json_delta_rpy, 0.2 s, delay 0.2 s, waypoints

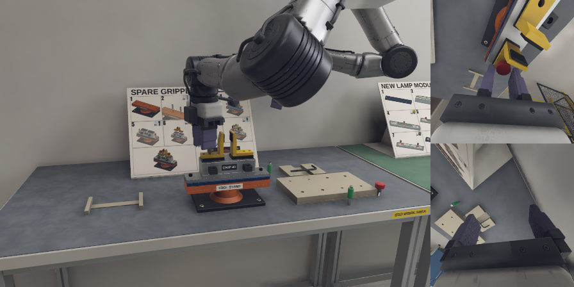R 189 -233 209, 23 0 -97, 0 -100 0, 94. L 358 168 167, 0 0 -100, -68 74 0, 29. Base. Camera 179 923 392, 19 -94 -28, -98 -20 0

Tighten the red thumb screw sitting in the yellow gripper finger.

{"right": {"position": {"x": 0.1, "y": -0.2, "z": 0.9}}, "left": {"position": {"x": -6.6, "y": 3.2, "z": -0.5}, "rotation": {"roll": 0.1, "pitch": 0.0, "yaw": 28.7}, "grip": 0.00}, "base": {"forward": -0.1, "left": 0.1, "turn_left": -0.1}}
